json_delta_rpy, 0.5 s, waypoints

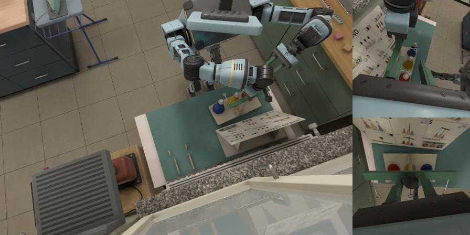R 541 -1 1055, 0 -2 -100, 30 -95 2, 42. L 470 105 1129, 13 -75 -65, -99 -17 0, 38. Base. Camera 826 -434 2037, -30 3 -95, 33 94 -7

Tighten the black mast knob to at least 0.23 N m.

{"right": {"position": {"x": 0.3, "y": -0.2, "z": -0.2}, "rotation": {"roll": 0.5, "pitch": 1.0, "yaw": 59.9}}, "left": {"position": {"x": 0.2, "y": 0.1, "z": -0.2}}, "base": {"forward": 0.1, "left": 0.1, "turn_left": 0.0}}
